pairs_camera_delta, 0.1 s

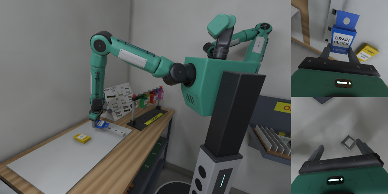R 606 -263 1139, 64 46 62, -73 62 29, 110. L -360 190 994, -23 80 56, -22 52 -83, 55. Base. Camera 608, 9 -95 -31

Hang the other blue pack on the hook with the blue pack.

R: position x=+0 y=+0 z=+0 rotation rx=+0.0 ry=+0.0 rz=+0.1 | L: position x=+56 y=-3 z=+8 rotation rx=+9.0 ry=-6.4 rz=-7.1 grip=-2 | base forward=+0 left=+0 turn_left=+0.0
